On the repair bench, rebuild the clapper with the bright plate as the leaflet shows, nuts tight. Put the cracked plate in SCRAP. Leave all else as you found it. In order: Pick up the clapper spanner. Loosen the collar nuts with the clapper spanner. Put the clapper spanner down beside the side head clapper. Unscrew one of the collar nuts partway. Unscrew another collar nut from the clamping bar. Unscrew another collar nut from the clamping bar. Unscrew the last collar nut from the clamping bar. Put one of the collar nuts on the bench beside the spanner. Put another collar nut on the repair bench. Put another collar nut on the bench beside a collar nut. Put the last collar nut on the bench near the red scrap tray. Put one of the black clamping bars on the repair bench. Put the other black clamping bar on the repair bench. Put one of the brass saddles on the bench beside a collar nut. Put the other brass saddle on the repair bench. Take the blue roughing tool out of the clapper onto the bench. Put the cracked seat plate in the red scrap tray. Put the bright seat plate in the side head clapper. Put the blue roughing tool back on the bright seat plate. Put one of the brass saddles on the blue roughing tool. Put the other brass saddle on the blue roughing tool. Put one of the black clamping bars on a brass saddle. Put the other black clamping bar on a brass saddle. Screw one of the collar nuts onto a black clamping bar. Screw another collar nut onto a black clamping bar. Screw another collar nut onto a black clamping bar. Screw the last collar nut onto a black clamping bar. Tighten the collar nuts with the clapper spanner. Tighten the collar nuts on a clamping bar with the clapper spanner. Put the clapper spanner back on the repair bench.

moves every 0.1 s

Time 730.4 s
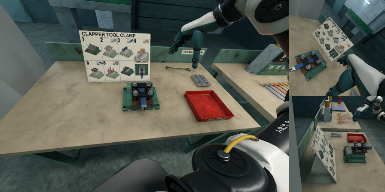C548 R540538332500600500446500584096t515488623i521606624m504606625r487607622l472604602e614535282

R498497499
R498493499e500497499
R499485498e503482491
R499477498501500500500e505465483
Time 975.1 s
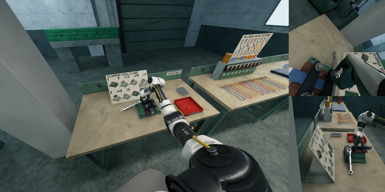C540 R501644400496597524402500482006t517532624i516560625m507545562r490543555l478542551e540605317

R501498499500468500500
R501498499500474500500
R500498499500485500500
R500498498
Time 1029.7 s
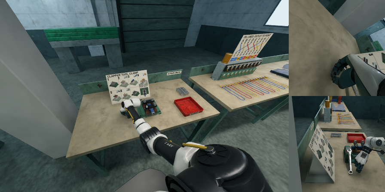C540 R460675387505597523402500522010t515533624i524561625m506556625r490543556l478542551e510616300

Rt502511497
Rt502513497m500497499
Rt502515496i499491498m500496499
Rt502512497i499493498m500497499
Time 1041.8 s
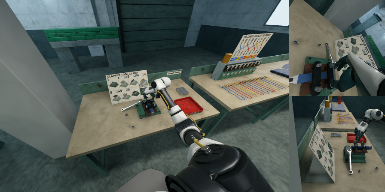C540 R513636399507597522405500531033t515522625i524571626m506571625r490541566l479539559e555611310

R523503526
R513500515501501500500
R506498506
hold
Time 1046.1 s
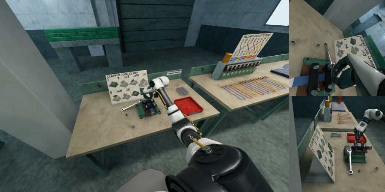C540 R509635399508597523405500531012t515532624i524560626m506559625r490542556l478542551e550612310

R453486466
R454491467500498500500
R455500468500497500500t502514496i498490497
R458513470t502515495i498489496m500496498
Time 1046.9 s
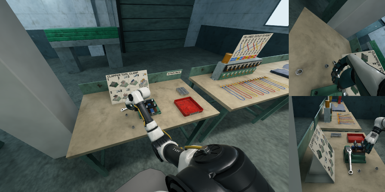C540 R475645375507597523403501524012t514532624i524560626m505558624r490543556l478542551e524626293

R476550482
R479549485500499500500
R483548487
R489540491501499500500
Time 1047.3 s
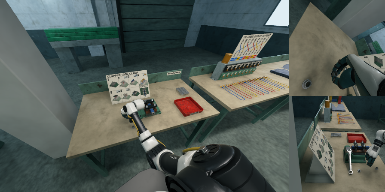C540 R468662370507597523403501523012t514532624i524560626m505558624r490543556l478542551e518629284

R495533495
R498522498
R500513498
R500505498
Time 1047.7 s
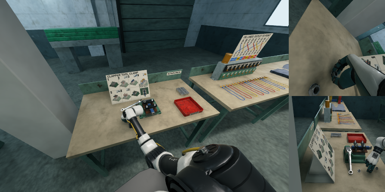C540 R465675368506597524402501522012t514532624i524559626m505558624r490543556l478542551e518630282

hold
hold
Rt503512496i498492497m500497499
Rt501504499i499497499m500499500
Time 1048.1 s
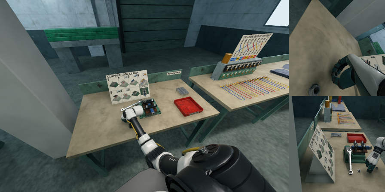C540 R465675369506597524402500522012t514532624i524559626m505558624r490543556l478542551e518630282

Rt500499500i500501500m500501500
Rt500498500i500504500m500504500
Rt501496500i500506500m500506500
R501502499t502491500i500514501m500511501r500500503l500498504
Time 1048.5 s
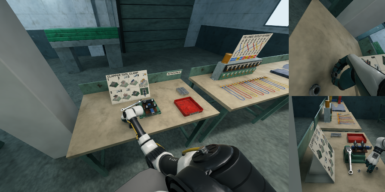C540 R465675368506597524402500522018t513528624i523560624m505562624r490543556l478542551e518630282

Ri500516501r500499504l500499503
Rt501497500i501517501m501506501r500498507l501498506
Ri501513501r500499504l500500503
Ri501510501r500501503l500500503
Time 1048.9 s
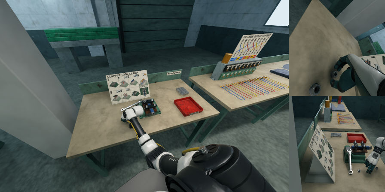C540 R466675369506597524402500522034t515522624i523571624m506570625r490541562l478540556e518630282

Rr500500502l500500502
R500495499r500500502
R500487499i501505501
R502472501500501500500i501501501r500499501l501500501
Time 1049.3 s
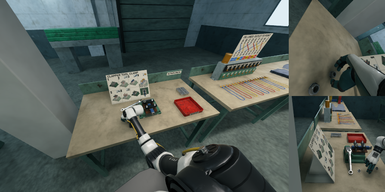C540 R466672368506597524403501522037t515522624i524579626m506571625r490541565l478540558e518630282

R505459504500502500500i500494500r500499501
R510449508500504500500i500493500
R514445512500505500500r500500501l500499501
R518445516500506500500i500497500
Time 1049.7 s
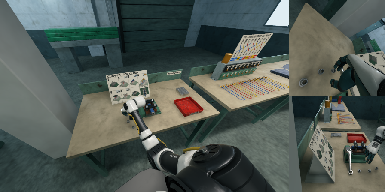C540 R470653372507597524404500527034t515522624i524572626m506571625r490540566l479539559e519628286

R521446519500507500500
R526454522500509500500
R531462526500511500500
R536478531500512500500
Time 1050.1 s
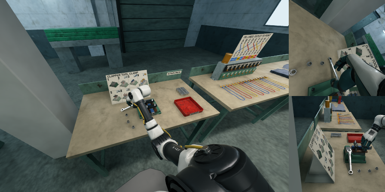C540 R481637382510597523408500540033t515522624i524571626m506571625r490540566l479539560e525624296

R539492534500513500500
R541501536500514500500
R540503535500514500500
R531500527501511500500
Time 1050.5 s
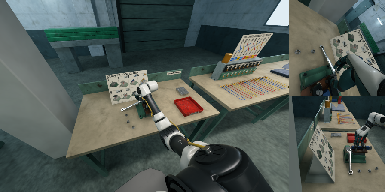C540 R497637396513597520417500556033t515522624i524571626m506571625r490540566l479539560e535619304

R522496518501508500500
R511495508
hold
R500498499
hold
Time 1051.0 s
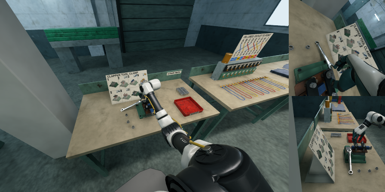C540 R501637400514597520420500560033t515522624i524571626m506571625r490540566l479539560e538616307

hold
R499502499
R499506498
R499511498
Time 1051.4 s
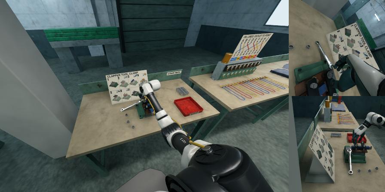C540 R501639400514597520420500560033t515522624i524571626m506571625r490540566l479539560e538617307

R499513498
R499511498500501500500
R500507498
hold
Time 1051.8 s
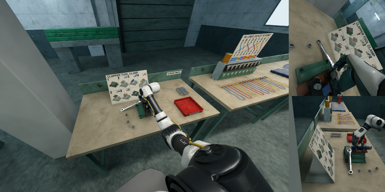C540 R501643400514597519420500560033t515522624i524571626m506571625r490540566l479539560e537618305

hold
hold
Rt500505500i500494500m500495500
hold
Rt500505500i500494500m500495500
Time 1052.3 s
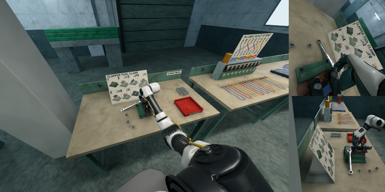C540 R501643400515597519420500560024t515527624i524566626m506566625r490540566l479539560e537618305

Rt500505500i500494500m500495500
Rt500504500i500494500m500495500
Rt500504500i500493500m500494500
Rt499500500i500498500m500494500
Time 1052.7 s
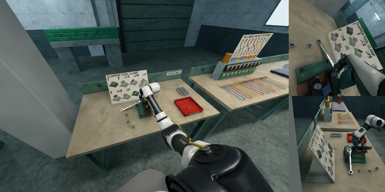C540 R501643400514597519420500560016t515529625i524560626m506561626r490540566l479539560e537618305

Rm500497499
Rt501508498i499495498r500500499l500500499
Rt502514496i498492497m499496497r500500497l501500497
hold
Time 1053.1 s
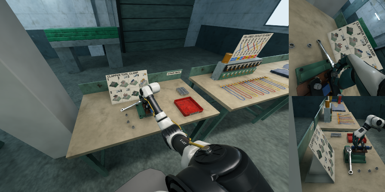C540 R501643400514597519420500560013t515531624i524559626m506560625r490540564l479539558e538618305

Rm500495498r500500497l501501497
Rt501512497i499492498r500500497l501500497
R499497499r500500497l501500498
R499495499r500500497l500500498
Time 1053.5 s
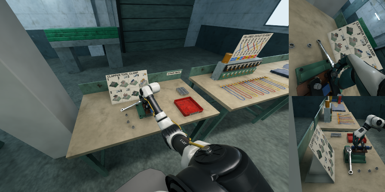C540 R501643400515597519420500560013t514531624i525559626m506560625r490540561l480539555e537618305

R499493498
R500489498t502512497i498492497r500501497l500500498
R501485499
R504482500l500501498
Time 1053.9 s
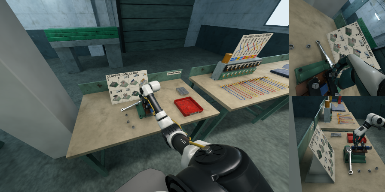C540 R501640400515597519420500560013t514531624i525559626m506560625r490541558l479539553e538617306

R515483502r499501498
R528485505500501500500
R542486508500502500500
R548485510500503500500t503512496r500502499l500501499
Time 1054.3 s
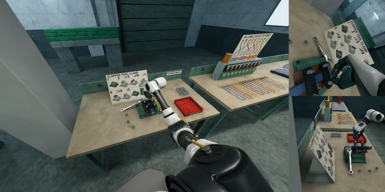C540 R513634403515597519421500562013t514531624i525559626m506560625r490542556l478540551e546614309

R551485511500503500500
R551486511500503500500
R551495510500503500500
R550506510500503500500
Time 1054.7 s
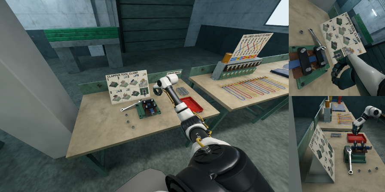C540 R533631407516597518424500565013t515531624i525559626m506559625r490543556l478541551e562607311

R546521509500503500500t503513497i498491497
R541531508
R535539506500502500500t503514496m499494498
R531543506
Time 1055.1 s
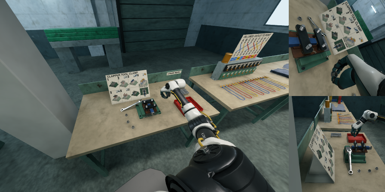C540 R549644411516597517426500567012t515531624i525559626m506559625r490543556l478541551e570604310

R527547505501502500500t503516495i497490496m500494497
R524549504
R519549503i497489496
R515545502500501499500t502516495
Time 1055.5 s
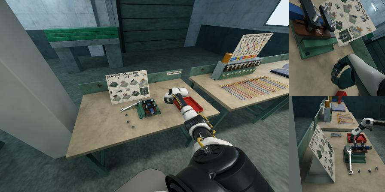C540 R558664414516597517427500568012t516532624i524559626m506558624r490543556l478541551e566605311

R507536501
R503527499
R499515498
R499507497t502513496i498490497m500496499
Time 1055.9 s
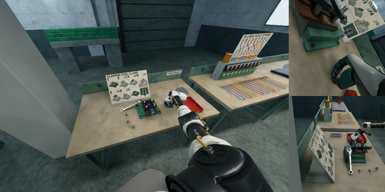C540 R560675414517597517427500569012t515532624i524559626m506558625r490543556l478541551e559603315

Rt502511497i498491497m500498499
Ri499492497
Rt502513496i499491497m499497499
R499500497t503515496i498490497m499496499
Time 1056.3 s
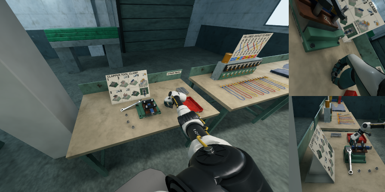C540 R560675414517597518427500568012t515531624i525559626m506559625r490543556l478541551e558603316

Rt503516495m500495498
hold
Rt502509498i499495498m500498499
Rt500501500i501500500m499500500
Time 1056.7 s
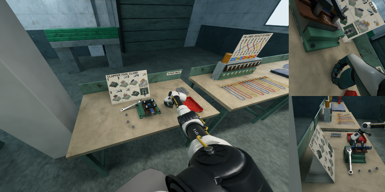C540 R560675415517597518427500568013t514531624i524559626m506558625r490543556l478541551e558603316

Rt500498500i501502500m499503500
Rt500496500i500505500m500505500
Rt501491499i500514499m500512500r500499502l500499501
Rt501486499i500521499m500514500r500496504l501498505
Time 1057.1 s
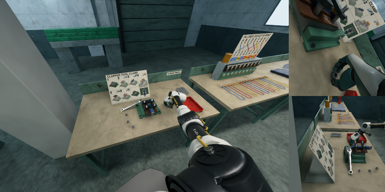C540 R560675414517597517427500568028t515524624i524565624m506567625r490543557l478541551e558603316

R499499497t501491500i500521500r500499505
Rt500497500i499516500m501505500r500499503
Rr500501504l500500502
Rl500500502
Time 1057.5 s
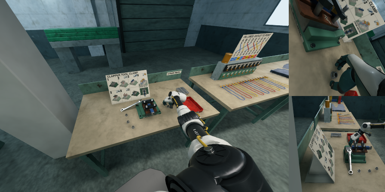C540 R560675414517597517427500568046t515518624i523583624m506575625r490541562l479539556e558603316

R499495497500500500500i500501500r500501503
R499490498i500499501r500500502l500500502
R499479497i501495501
R496466496500501500500i501493501r500499501l500500502
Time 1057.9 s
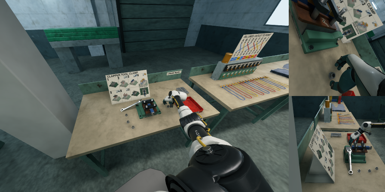C540 R559671414517597517427500568045t515518624i523580625m507575625r490541565l478539558e560604314

R492456493500503501500i501494500r500499501
R487449491499504502500i500496500l501500501
R483446489498505502500
R480446488498506503500r500500501
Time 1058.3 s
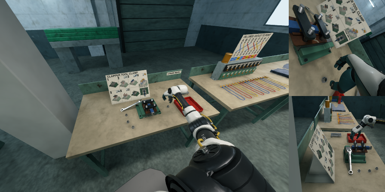C540 R554651411516598515431500573042t515518624i524575625m507575625r490540566l479539560e570606308

R477448486498508503500
R474450485498509504500
R470456482497510504500
R466465480497511505500
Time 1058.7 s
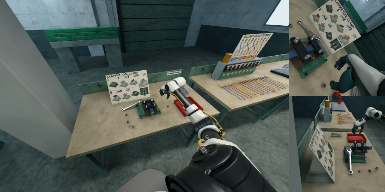C540 R544634404512599511441499581042t515518624i524575625m507575625r490540566l479539560e575604306

R460479477496512505500
R457495476496513506500
R455509475496514506500
R456518474496515506500
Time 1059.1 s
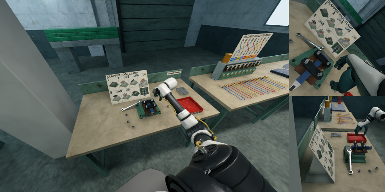C540 R527633395506600504457499590042t515518624i524575625m507575625r490540566l479539560e568612304

R459521476497513505500
R465521479497511504500
R475521485498508503500
R487523491
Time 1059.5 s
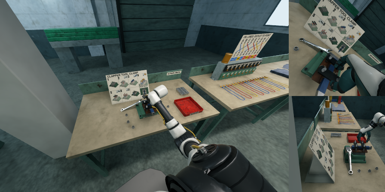C540 R515642388500600500470500595042t515518624i524575625m507575625r490540566l479539560e554622297

R496521496
R499514499500500500500
R500506499
R499501499
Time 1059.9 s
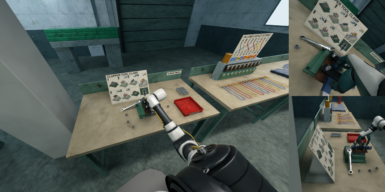C540 R514647387500600500471500596042t515518624i524575625m507575625r490540566l479539560e552624295

hold
R499498499
hold
Rt500504500i500496500m500496500
hold
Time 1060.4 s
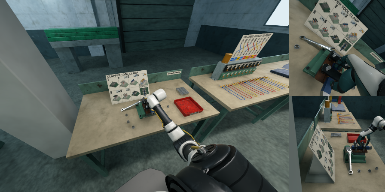C540 R514647387500600500471500596041t515519624i524574625m507574625r490540566l479539560e552624295

Rt500504500i500496500m500496500
Rt500504500i500496500m500496500
Ri500496500m500496500
Rt500504500i500496500m500496500
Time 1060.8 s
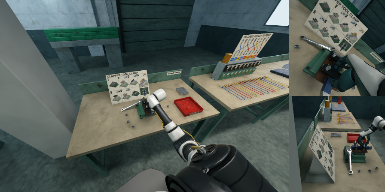C540 R514647387500600500471500596030t515524624i524569625m506568625r490540566l479539560e552624295

Rt500504500i500496500m500496500
Rt500504500i500496500m500496500
Rt500499500i500499500m499500500
Rt501508498i499497499m500497499r500500499l500500499
Rt501516496i499493498m500493497r500500497l500500497
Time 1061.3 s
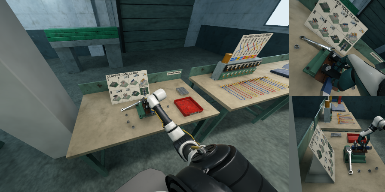C540 R514647387500600500471500596025t515526624i523566625m506566625r490540566l479539559e552624295

Rt502521494i499490497m500490496
Rr500500497l501500497
R499497499t502520494i499489497m499489496r500500497l501501498
R499495499r500500497l501501498
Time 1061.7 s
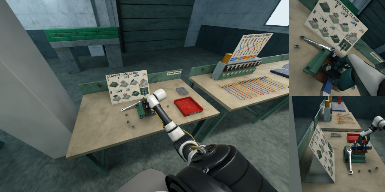C540 R514647387500600500471500596023t515527624i524565625m506565625r490540562l479540556e552624295

R499491499r500500497l500500498
R499488499i498490497r500500497l500500498
R500485499
R500483498r500501497l500501498
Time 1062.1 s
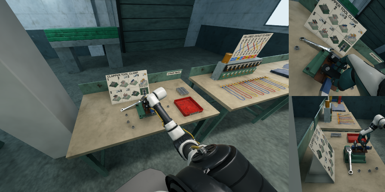C540 R514644387500600500471500596023t515527624i523565625m506565625r491540559l479540553e552624295

R501480498
R502479496
R509478488m500490496r499501499l500501499
R517480477
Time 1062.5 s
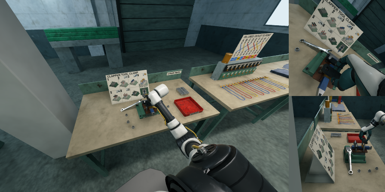C540 R517637385500600500471500596023t515527624i523565625m507565625r490542557l478541551e556622297

R526486468
R530493463r500501499
R528500464
R525505468500500500500
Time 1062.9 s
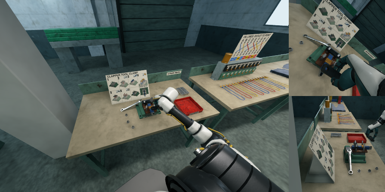C540 R528635372500600501471500596023t515527624i523565625m507565625r490542556l478542551e582613291

R518516474
R510533482499500500500
R505548489
R503556494
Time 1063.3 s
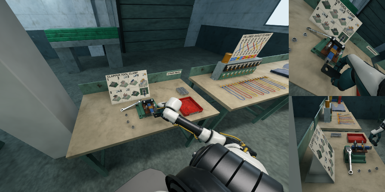C540 R532649365500600500471500596023t515527624i523565625m507565625r490543556l478542551e593607283

R502555496
R502553496
R501546497
R500535498
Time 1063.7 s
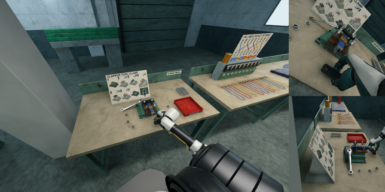C540 R533670364500600500471500596023t515527624i523565625m507565625r490543556l478542551e583621272

R499523499
R499512499
R499505500
hold
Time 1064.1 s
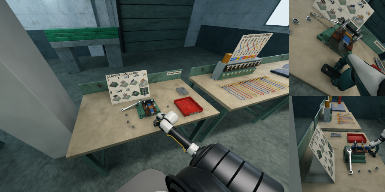C540 R533675364500600500471500596023t515527624i523565625m507565625r490543556l478542551e579624270

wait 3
R499499499t500516496i499493498m499493498
Rt500505499i500497499m500497499
Rt500499500i500501500m500501500
Rt500497500i500503500m500503500
Rt500495500i500505500m500505500
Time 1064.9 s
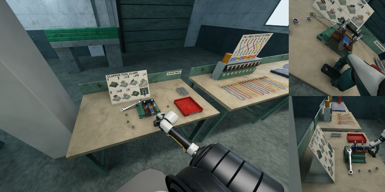C540 R533675364500600500471500596028t515525624i524568625m507568625r490543556l478542551e579624270

Rt500491500i500509500m500509500r500500503l501498502
Rt500494500i500507500m500507500r500499503l500498505
Rr500498507l500499504
Rr500499504l500499503
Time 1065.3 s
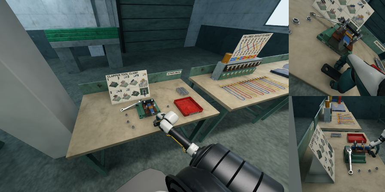C540 R533675364500600500471500596042t515518624i524575625m507575625r490541561l478540555e579624270

Rl500500502
R499498500r500500502
R499493500l501500502
R499484500r500500502l501500502
R498471502r500500502
